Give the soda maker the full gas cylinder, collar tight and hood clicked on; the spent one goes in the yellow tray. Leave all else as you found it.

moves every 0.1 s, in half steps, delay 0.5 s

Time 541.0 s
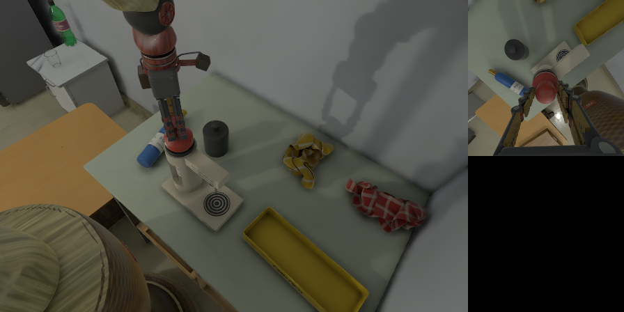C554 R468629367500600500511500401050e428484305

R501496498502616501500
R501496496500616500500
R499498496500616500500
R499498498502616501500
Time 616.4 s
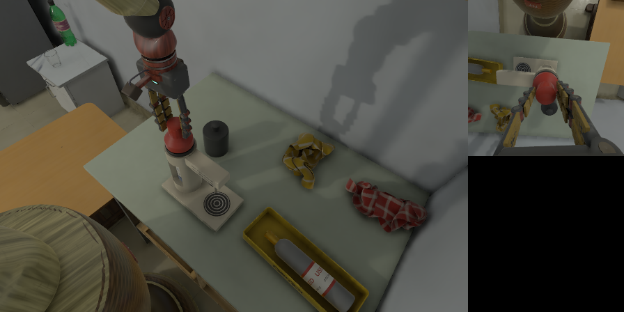C554 R467630367500600500410500544050e428486305

R501498498500386500500
R499498496500396500500
R499496496501436498500
R499496498502478499500
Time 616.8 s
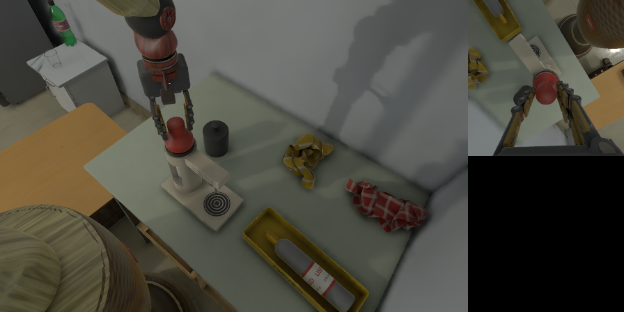C554 R468630367500600500408500461050e428486305

hold
R501498496500500500500
R501498496500500500460
R501496498500502500460
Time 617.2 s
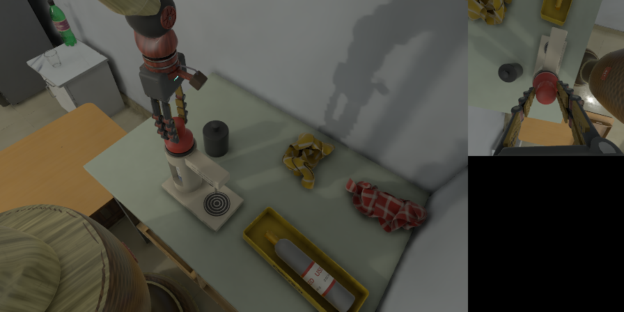C554 R468630367500600499468499405050e428486305

R501496498500502500460
hold
hold
R499498496500512500500
